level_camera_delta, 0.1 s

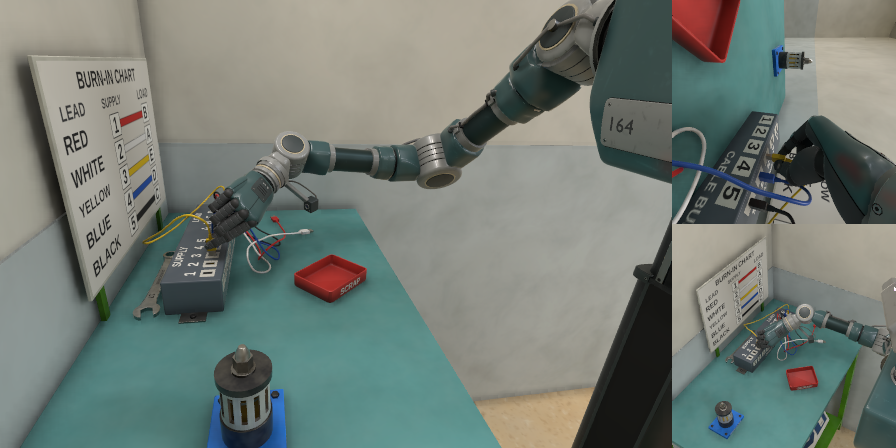R -200 288 591, -76 61 -23, 22 -10 -97, 0, tips 15 39 124, 16 56 125, 6 45 63, -10 43 56, -22 42 51. Base. Camera 1194, 2 39 92, 100 -4 0

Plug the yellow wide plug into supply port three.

R501503500500500500500t506533483i507468481m500500500r500499500l501499501
